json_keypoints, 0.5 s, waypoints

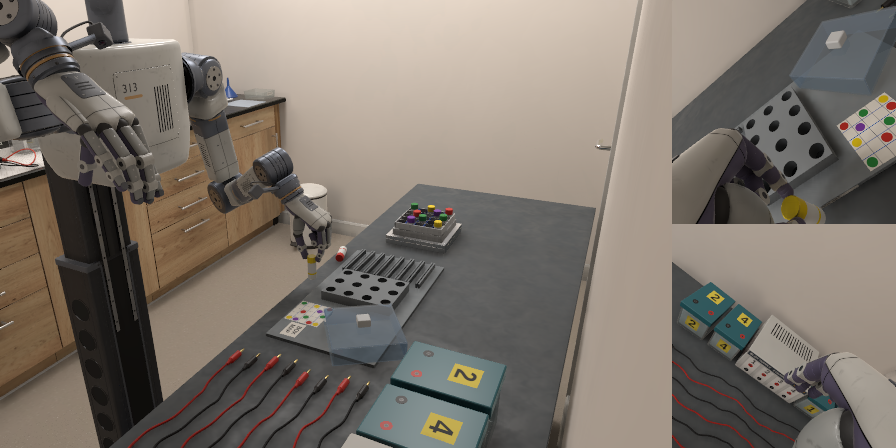R 444 -375 423, 0 0 -100, 100 0 0, 96, tips 15 -12 123, 21 106 124, 4 106 125, -13 107 122, -28 104 102. L 414 157 85, 0 0 -100, -100 -1 0, 9, tips 15 -28 125, 15 -62 126, 6 -43 74, -10 -41 65, -21 -39 59. Base. Camera 985 -832 632, -42 82 -38, 89 45 -1
{"right": {"points": [443.7, -375.2, 542.5, 385.7, -375.2, 422.5, 501.7, -375.3, 422.5], "thumb": [15.0, -12.0, 123.1], "index": [21.1, 105.6, 124.2], "middle": [4.0, 106.3, 125.3], "ring": [-12.5, 106.7, 121.6], "little": [-28.1, 104.4, 102.2]}, "left": {"points": [414.3, 157.6, 204.8, 399.5, 157.3, 84.9, 428.4, 157.4, 84.8], "thumb": [15.1, -28.5, 124.6], "index": [15.5, -61.5, 126.0], "middle": [6.2, -43.3, 73.8], "ring": [-9.5, -40.6, 65.5], "little": [-20.9, -39.0, 59.4]}, "base": [0.0, 0.0, 0.000]}

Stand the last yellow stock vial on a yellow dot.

{"right": {"points": [443.5, -375.6, 542.5, 385.5, -375.5, 422.5, 501.5, -375.6, 422.5]}, "left": {"points": [436.7, 237.1, 272.1, 427.3, 234.1, 152.1, 446.6, 239.2, 152.1], "thumb": [16.4, -43.5, 120.3], "index": [17.9, -47.6, 121.2], "middle": [6.2, -43.4, 68.6], "ring": [-10.5, -40.5, 60.3], "little": [-20.1, -40.1, 54.2]}}
